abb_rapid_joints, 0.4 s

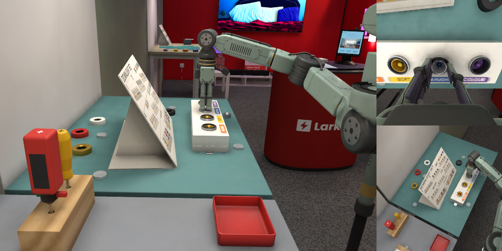R joints 88 102 -80 70 98 -103 -16, 600 -478 86, 0 0 -100, 0 -100 0, 34. Torso joints 604. Base. Camera 677 686 413, -1 -94 -34, -100 0 3
MoveAbsJ [87.8,102.3,-80.3,69.7,98.5,-103.3,-16.0], vmax, fine, tool0;
g_MoveTo 33.9;
Set_torso [604.1];
Set_base [0.0,0.0,0.0];

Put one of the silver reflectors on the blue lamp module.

MoveAbsJ [87.8,102.2,-80.3,69.8,98.4,-103.3,-16.0], vmax, fine, tool0;
g_MoveTo 49.2;
Set_base [0.3,-0.1,0.0];
